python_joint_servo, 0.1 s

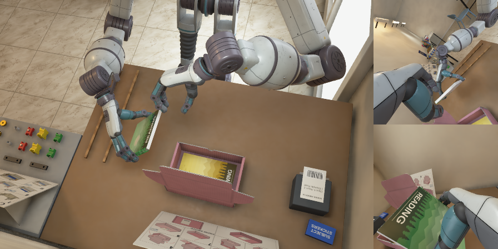R joints 24 17 -11 112 48 -65 36, 647 -44 972, -2 77 -64, 100 2 0, 119, tips 21 -27 144, 31 144 145, 6 143 148. L joints 54 38 -29 124 72 -81 -35, 596 81 1160, 40 -7 -91, -6 99 -10, 38, tips 22 -29 153, 30 -87 155, 6 -87 154. Torso joints 545. Base. Camera 1055 334 2087, -40 -19 -90, -28 96 -8
right.servo_j([0.411, 0.296, -0.188, 1.957, 0.839, -1.139, 0.631])
right.gripper.move(0.119)
right.move_thumb(0.021, -0.027, 0.144)
right.move_index(0.031, 0.144, 0.145)
right.move_middle(0.006, 0.143, 0.148)
left.servo_j([0.950, 0.671, -0.506, 2.165, 1.250, -1.410, -0.604])
left.gripper.move(0.038)
left.move_thumb(0.022, -0.029, 0.153)
left.move_index(0.030, -0.087, 0.155)
left.move_middle(0.006, -0.087, 0.154)
torso.move(0.545)
base.move(0.000, 0.000, 0.000)

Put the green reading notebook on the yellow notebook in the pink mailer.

right.servo_j([0.373, 0.234, -0.168, 1.946, 0.923, -1.064, 0.627])
right.move_thumb(0.020, -0.013, 0.149)
right.move_index(0.030, 0.129, 0.151)
right.move_middle(0.006, 0.131, 0.151)
left.servo_j([0.949, 0.671, -0.506, 2.165, 1.249, -1.409, -0.604])
